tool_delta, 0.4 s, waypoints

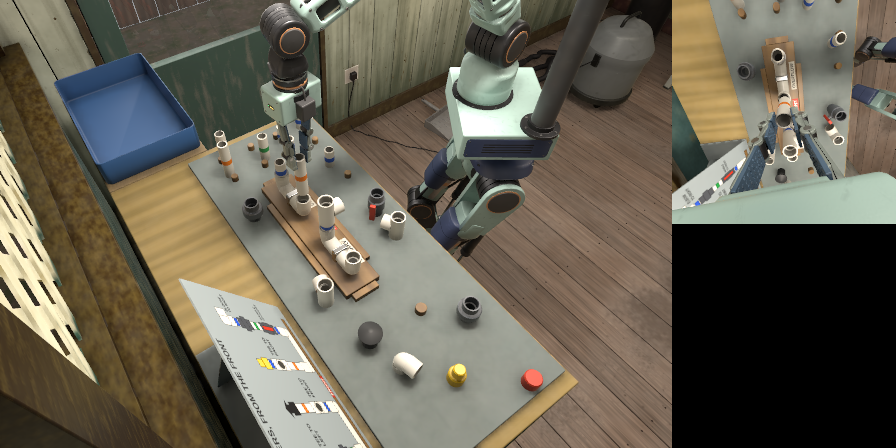R -89 698 722, 0 100 0, 75 0 66, 25. Base. Camera 926, -1 79 61, 100 1 0

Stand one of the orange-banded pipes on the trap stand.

R500501511500500500475 B500500500
